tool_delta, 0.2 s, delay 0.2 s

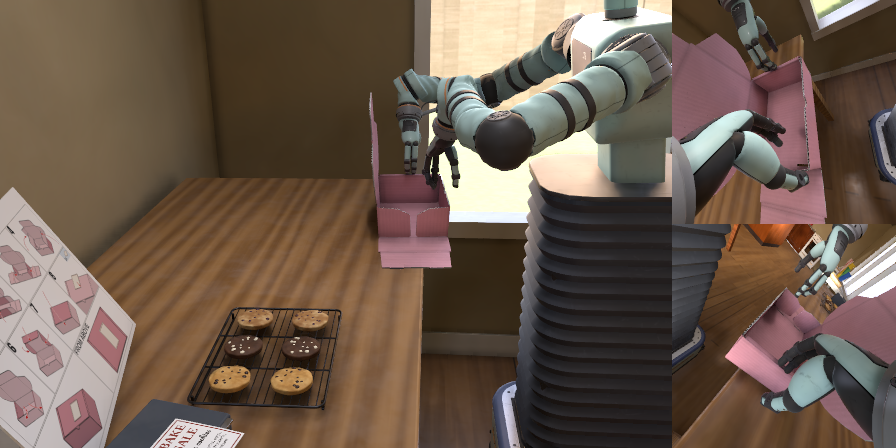R 174 490 1623, 1 100 3, -18 3 -98, 41, tips 13 13 105, 18 67 105, 3 65 106. L 220 458 1387, 16 96 -21, 53 -27 -80, 55, tips 13 -10 105, 18 -85 106, 4 -70 105. Base. Camera 1378, -1 37 93, 100 3 0

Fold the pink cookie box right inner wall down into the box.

R497509497502500502501t500501500i499500501 L458541518547499517482t500492499i500505501m500505500 B500500500
